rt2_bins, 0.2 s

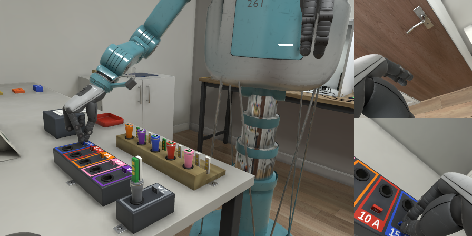R 440 -398 61, 3 1 -100, 85 -53 2, 0, tips 14 39 125, 17 50 125, 6 44 68. L 463 93 310, 0 0 -100, -100 0 0, 96, tips 15 12 123, 21 -106 124, 4 -106 125. Base. Camera 947 70 313, -89 -36 -28, -39 92 4

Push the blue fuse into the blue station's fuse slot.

0 131 127 133 128 128 128 255 127 123 129 128 133 130 128 128 128 128 128 128 128 128 128 0 128 128 128 128 128 128 128 128 128 128 128 128
